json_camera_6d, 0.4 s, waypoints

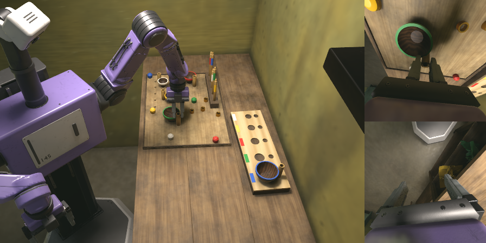R -366 316 931, 0 71 70, 73 -48 49, 94. L -18 -32 1437, 1 87 49, 100 -3 3, 24. Base. Camera 1058, 0 -71 -70
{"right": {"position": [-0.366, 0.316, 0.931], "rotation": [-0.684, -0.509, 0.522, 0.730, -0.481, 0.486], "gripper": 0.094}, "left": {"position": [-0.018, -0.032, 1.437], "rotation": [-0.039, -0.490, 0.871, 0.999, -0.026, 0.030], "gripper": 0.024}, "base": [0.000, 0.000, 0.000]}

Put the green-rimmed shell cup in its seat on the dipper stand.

{"right": {"position": [-0.366, 0.316, 0.930], "rotation": [-0.684, -0.509, 0.522, 0.730, -0.481, 0.486], "gripper": 0.094}, "left": {"position": [-0.018, -0.035, 1.434], "rotation": [-0.042, -0.491, 0.870, 0.999, -0.028, 0.032], "gripper": 0.000}, "base": [0.000, 0.000, 0.000]}
